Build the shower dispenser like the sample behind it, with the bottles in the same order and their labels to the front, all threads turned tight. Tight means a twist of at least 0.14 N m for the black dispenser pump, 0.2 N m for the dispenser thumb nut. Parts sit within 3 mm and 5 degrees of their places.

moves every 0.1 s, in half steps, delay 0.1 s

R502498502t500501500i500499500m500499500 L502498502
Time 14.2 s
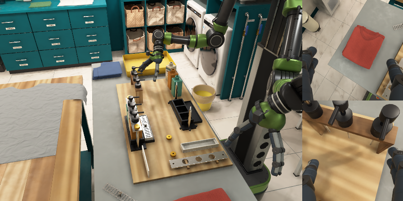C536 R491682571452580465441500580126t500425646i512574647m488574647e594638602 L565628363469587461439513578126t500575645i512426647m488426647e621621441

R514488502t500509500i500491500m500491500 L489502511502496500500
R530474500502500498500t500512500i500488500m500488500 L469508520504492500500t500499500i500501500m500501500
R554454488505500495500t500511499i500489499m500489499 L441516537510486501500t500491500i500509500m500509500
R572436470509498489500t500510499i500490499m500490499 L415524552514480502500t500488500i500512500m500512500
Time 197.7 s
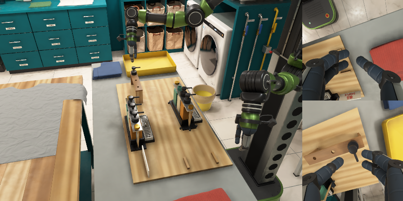C536 R470658573500600500505500600033t500474645i512525646m488525647e558598584 L577659403500600504479504402013t500515646i512485647m488485646e647629468

R504572500t500503500i500496500m500496500
R504566498t500511500i500488500m500488500
R502552498500500500500m500489500
R502532498t500503499i500497499m500497499
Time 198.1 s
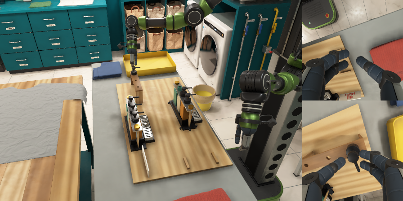C536 R470668573500600500505500600021t500481645i512518647m488518647e557597584 L577659403500600504479504402013t500515646i512485647m488485646e647629468

Rt500499500i500499500m500499500
R504508500t500503499i500498499m500496499
Rt500507499i500494499m500494499
Rt500509497i500493498m500493498
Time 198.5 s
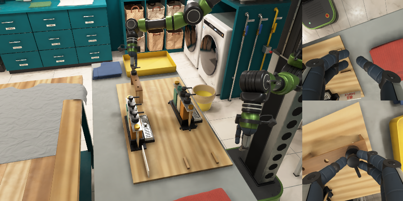C536 R470671573500600500505500600017t500482645i512516646m488516647e555596584 L578659403500600504479504402013t500515646i512485647m488485646e647629468

hold
R504494500
R504476500m500493498
R504452500
R502422500
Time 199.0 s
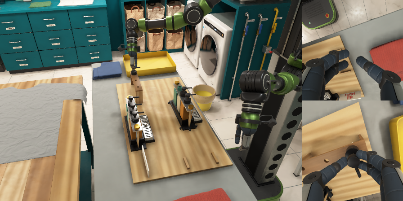C536 R470670573500600500505500600015t500483645i512515646m488515647e556596584 L577659403500600504479504402013t500515646i512485647m488485646e647629468

R506402499
R515396490
R533404476
R560426453
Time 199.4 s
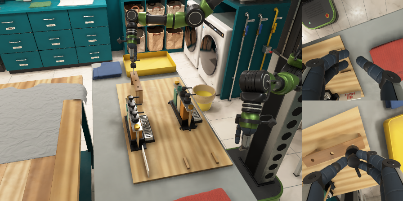C536 R470657573500600500505500600015t500483645i512515646m488515647e558599584 L577659403500600504479504402013t500515646i512485647m488485646e647629468

R583448431
R601464416
R608470410
R610472409
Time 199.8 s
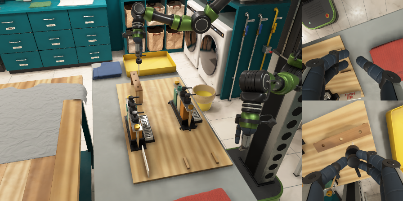C536 R481647564499600500505500600015t500483645i512515646m488515647e568608579 L577659403500600504479504402013t500515646i512485647m488485646e647629468

R610474411
R610474411
R610474411500498498500
R610474411
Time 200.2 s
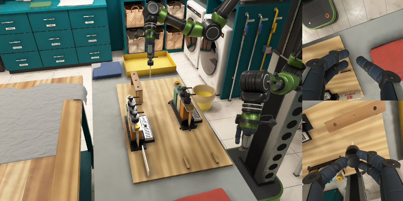C536 R498643549499600500505500600015t500483645i512515646m488515647e581617574 L578659403500600504479504402013t500515646i512485647m488485646e647629468

R610474411
R609474413
R609474413
R607474414
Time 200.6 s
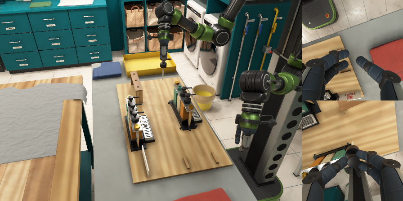C536 R515639534500600501504499600015t500483645i512515646m488515647e592621569 L577659403500600504479504402013t500515646i512485647m488485646e647628468

R598478421
R578490439
R555500458
R531506478
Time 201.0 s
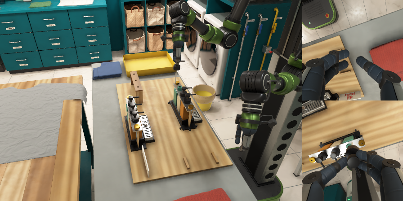C536 R531635521500600501504499600015t500483645i512515646m488515647e600624567 L578659403500600504479504402013t500515646i512485647m488485646e647628468

R515504490
hold
hold
hold
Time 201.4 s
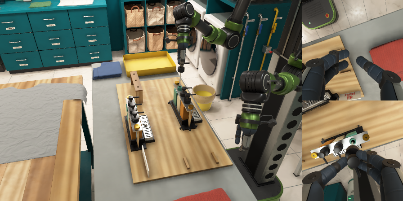C536 R535636518500600500504500600015t500483645i512515646m488515647e603625567 L577659403500600504479504402013t500515646i512485647m488485646e647628467

R502502502500498498500
R500510502502498496500
R500528502
R500548502
R502576502
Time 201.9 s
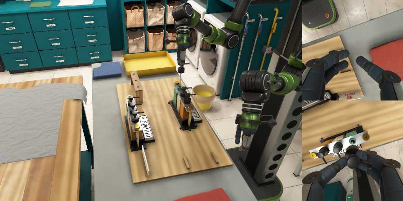C536 R534639518502600501503499600015t500483645i512515646m488515647e603625567 L578659403500600504479504402013t500515646i512485647m488485646e647628467

R502596502
R504598502
R504588502
R502564502
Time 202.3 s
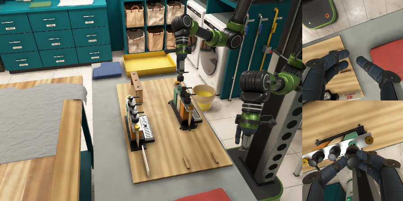C536 R535651518502600502503498600015t500483645i512515646m488515647e607626569 L578659403500600504479504402013t500515646i512485647m488485646e647629467

R502544502
R500530502
R502522502
R502514502
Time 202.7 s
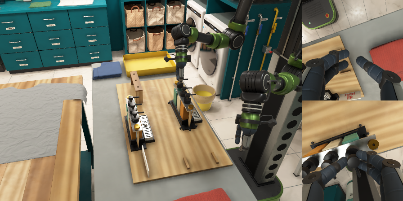C536 R534661518502600501503498600015t500483645i512515646m488515647e610627570 L578659403500600504479504402013t500515646i512485647m488485646e647628467

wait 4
Rt500505499m500494498
Rt500502499i500498499m500498499
Rt500499500i500501500m500501500
Rt500498500i500502500m500502500
Rt500497500i500503500m500503500
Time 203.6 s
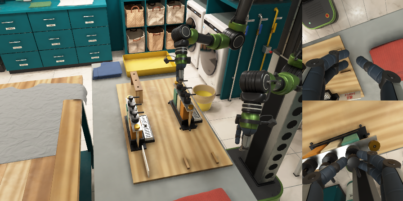C536 R534662518502600501503499600017t500482645i512516646m488516647e610627570 L578659403500600504479504402013t500515646i512485647m488485646e647628467

Rt500496500i500504500m500504500
Rt500491500i500510500m500510500
hold
Ri500506500
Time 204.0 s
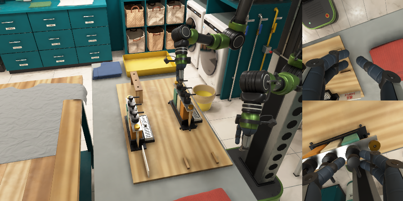C536 R534662518502600501503499600031t500475645i512523647m488523647e610627570 L578659403500600504479504402013t500515646i512485647m488485646e647629467

hold
R498498502t500499501
R481496510
R461494519
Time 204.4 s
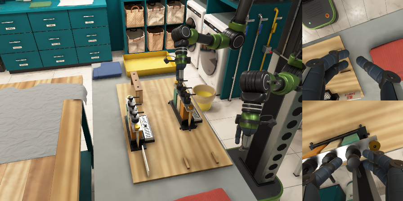C536 R534662518502600501503499600038t500472645i512527647m488527647e610627570 L578659403500600504479504402013t500515646i512485647m488485646e647628467

R455494537
R459494553
R484496565
R510498570
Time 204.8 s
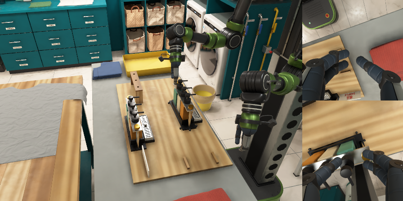C536 R527661524502600501503499600039t500471646i512527647m488527647e606626570 L577660403500600504479504402013t500515646i512485647m488485646e647628467

R539498561
R561498546
R571498517
R571498493
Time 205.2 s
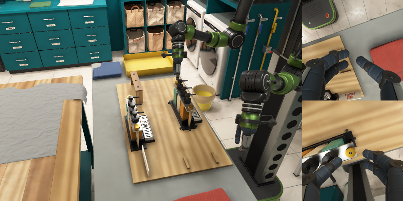C536 R533661533502600501503499600039t500471646i512527647m488527647e612627573 L578659403500600504479504402013t500515646i512485647m488485646e647629468

R561500465
R545500445
R518500434
R494500431
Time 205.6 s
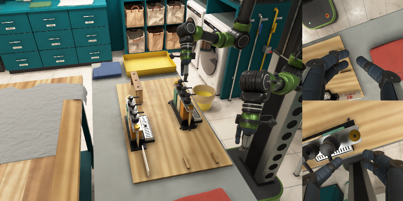C536 R542661527502600502503498600038t500472646i512527647m488527647e619628575 L578659403500600504479504402013t500515646i512485647m488485646e647628467

R467500440t500499500
R447500455
R434500482
R431500508
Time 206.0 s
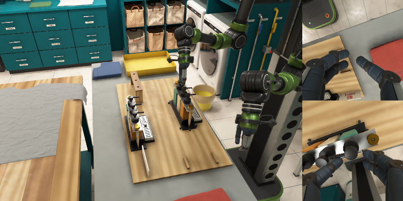C536 R537661518502600502503498600038t500473646i512527647m488527647e613627571 L578659403500600504479504402013t500515646i512485647m488485646e647628467

R441500537
R457500557t500499500
R483500571
R509500574
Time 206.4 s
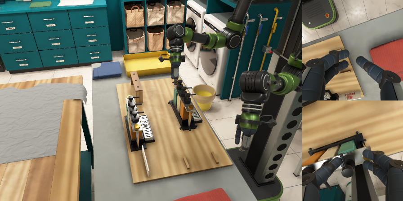C536 R528662523502600501503499600040t500471646i512527647m488527647e606626570 L577660403500600505479504402013t500515646i512485647m488485646e647628467

R536500565
R557500547t500502499
R570500521
R573500495t500502499
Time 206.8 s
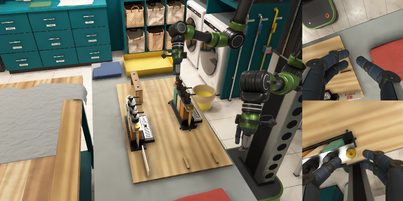C536 R533662533502600501503499600040t500471645i512527647m488527647e611627573 L578659403500600504479504402013t500515646i512485647m488485646e647628468

R564500468t500502500
R549500447
R522500434
R497500429t500499501
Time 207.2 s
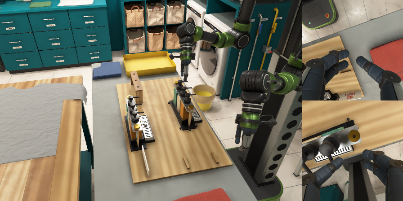C536 R542662528502600502503498600036t500474645i512527647m488527647e619628575 L578659403500600504479504402013t500515646i512485647m488485646e647628467

R467500438t500498501
R447500453t500497501
R434500480
R431500508t500497500
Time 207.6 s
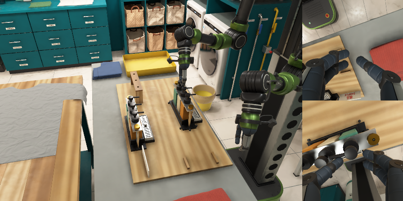C536 R537662518502600502503498600037t500473646i512527647m488527647e613627571 L577659403500600504479504402013t500515646i512485647m488485646e647628467

R439500535
R455500557
R481500570
R505500573
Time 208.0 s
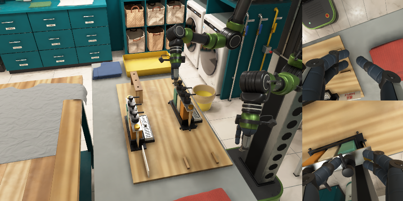C536 R527663524502600501503499600041t500470646i512527647m488527647e606626570 L577660403500600505479504402013t500515646i512485647m488485646e647628467

R534500565t500502500
R556500549
R570500525t500503500
R572500501
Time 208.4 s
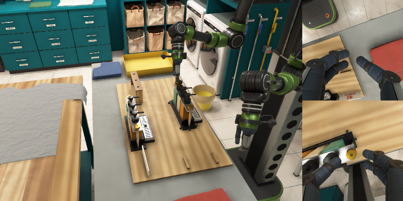C536 R532663532502600501503499600040t500470646i512527647m488527647e611627573 L577659403500600504479504402013t500515646i512485647m488485646e647628468

R558500485t500502500
R541500477
R527500475
R519500476t500498500
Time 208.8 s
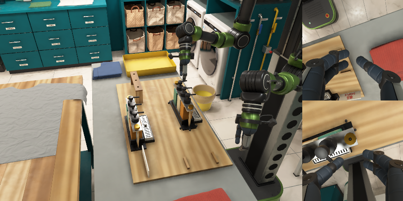C536 R541663531502600501504499600035t500475645i512527647m488527647e619628575 L578659403500600504479504402013t500515646i512485647m488485646e647628467

Rt500496500
R509500489t500494501
Rt500491502
Rt500490502
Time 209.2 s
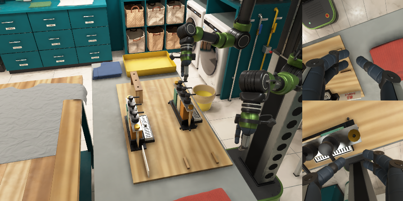C536 R542663529502600501504498600032t500478644i512527647m488527647e620628575 L577659403500600504479504402013t500515646i512485647m488485646e647628468

Rt500489502
Rt500488502
R505500495t500488502
Rt500488502
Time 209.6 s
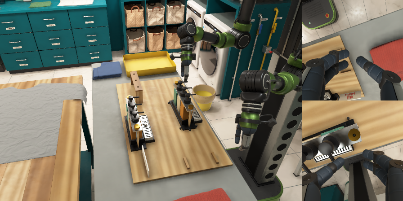C536 R542663529502600501504498600034t500476645i512527647m488527647e620628575 L577659403500600504479504402013t500515646i512485647m488485646e647628468

Rt500487502
R504496497t500487502
R503480508t500486502
R503460525498498504500t500481501i500505500m500505500
R506434549493500511500t500481500i500506500m500506500
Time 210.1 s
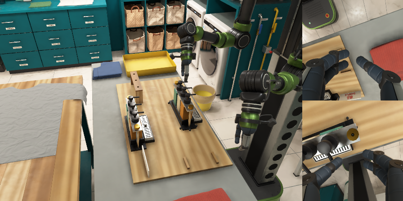C536 R542661530502600501504499600041t500470646i512527647m488527647e620628575 L577659403500600504479504402013t500515646i512485647m488485646e647629467

R511420576489500521500t500487499
R514418600484500528500t500504500
R517424607482500530500t500510500
R515438594485500526500t500510500
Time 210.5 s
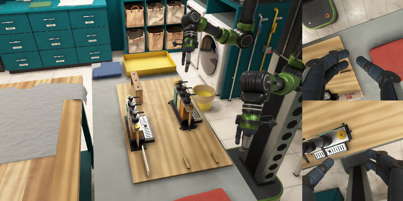C536 R544649541491599495503506600058t500458646i512533647m488533647e626629577 L578660402500600505479505402013t500515646i512485647m488485646e647628467

R512454570489500521500
R507472541
Rt500501500
hold
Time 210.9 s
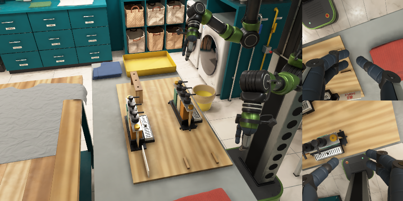C536 R545642552480597489502512599051t500465646i512533647m488533647e634628578 L578659403500600504479504402013t500515646i512485647m488485646e647628467

hold
hold
hold
hold
R502500502
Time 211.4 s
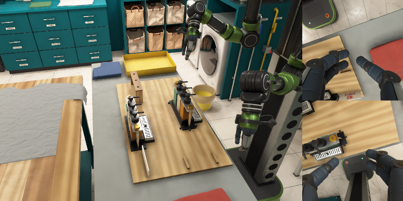C536 R545642552479597489502512599051t500465646i512533647m488533647e634628578 L577659403500600504479504402013t500515646i512485647m488485646e647628467

hold
hold
hold
hold
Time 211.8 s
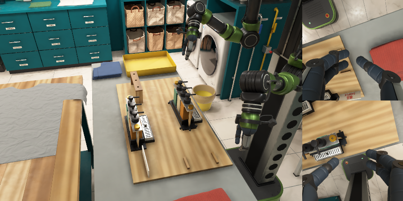C536 R545642552480597489502512599051t500465646i512533647m488533647e634628578 L577659403500600504479504402013t500515646i512485647m488485646e647628467

hold
hold
hold
hold
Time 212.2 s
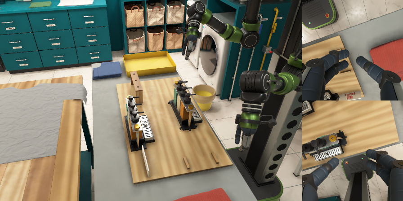C536 R545642552480597489502512599051t500465646i512533647m488533647e634628578 L577659403500600504479504402013t500515646i512485647m488485646e647628467

done
